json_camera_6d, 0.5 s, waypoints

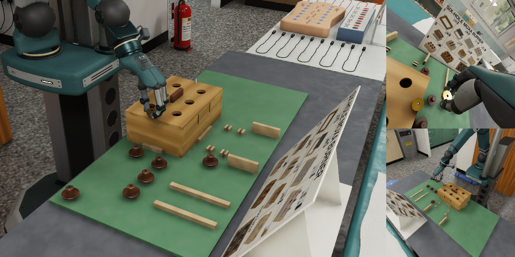R -98 -45 1022, -3 85 52, 70 39 -60, 18, tips 15 29 125, 24 63 126, 7 61 126. Base. Camera 664, 3 -85 -53
{"arm": {"position": [-0.098, -0.045, 1.022], "rotation": [0.714, -0.348, 0.607, 0.699, 0.393, -0.597], "gripper": 0.018, "thumb": [0.015, 0.029, 0.125], "index": [0.024, 0.063, 0.126], "middle": [0.007, 0.061, 0.126]}, "base": [0.000, 0.000, 0.000]}

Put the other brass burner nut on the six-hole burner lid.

{"arm": {"position": [-0.025, -0.146, 1.187], "rotation": [0.394, -0.481, 0.783, 0.919, 0.233, -0.319], "gripper": 0.003, "thumb": [0.016, 0.037, 0.123], "index": [0.024, 0.058, 0.124], "middle": [0.006, 0.057, 0.124]}, "base": [0.000, 0.000, 0.000]}
